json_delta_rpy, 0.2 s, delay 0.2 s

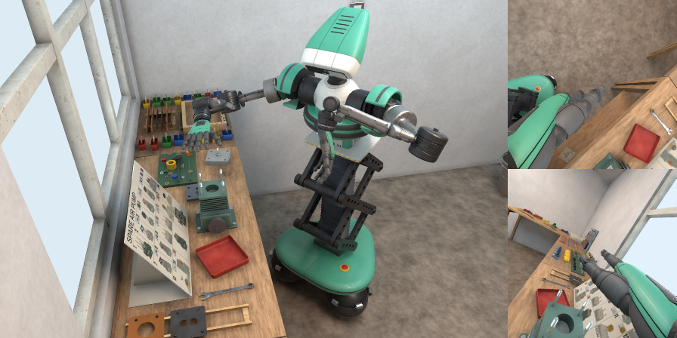R 628 -153 265, 31 45 -84, 70 49 52, 49, tips 69 87 87, 34 146 93, 5 157 97, -23 147 95, -49 123 82. L 470 160 263, 75 -35 -56, 30 -57 76, 10, tips 69 -88 87, 29 -110 120, 5 -116 127, -18 -109 121, -41 -93 105. Base. Camera 1450 824 1057, -61 -56 -56, -66 75 -4

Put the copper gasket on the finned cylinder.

{"left": {"grip": 0.10}, "base": {"forward": 8.7, "left": 15.1, "turn_left": -1.2}}
